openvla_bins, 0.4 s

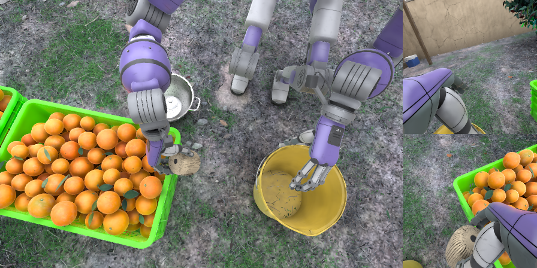R -60 78 658, 63 32 71, -72 59 37, 65, tips 15 10 125, 22 89 126, 4 90 125, -12 84 122. L 220 70 571, -39 48 79, 5 -84 54, 96, tips 15 12 123, 21 -106 124, 4 -106 125, -13 -107 122. Camera 1029, 1 -33 -94

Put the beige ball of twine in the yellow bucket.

198 142 121 127 184 134 134 128 128 128 128 128 128 128 128 128 128 128 128 115 129 139 116 102 135 255 128 128 128 128 128 128 128 128 128 128 128 128
